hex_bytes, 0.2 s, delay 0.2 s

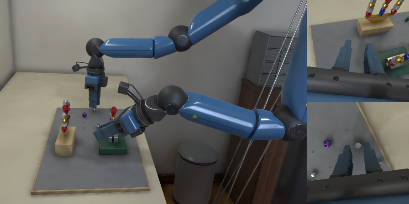R -193 464 1139, 0 100 0, 18 0 98, 26. L -105 393 758, -79 58 20, 25 0 97, 28. Camera 514, 3 36 93, 100 -9 0

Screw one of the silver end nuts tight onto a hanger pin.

80A802865800800800B94800800800800800800B2D
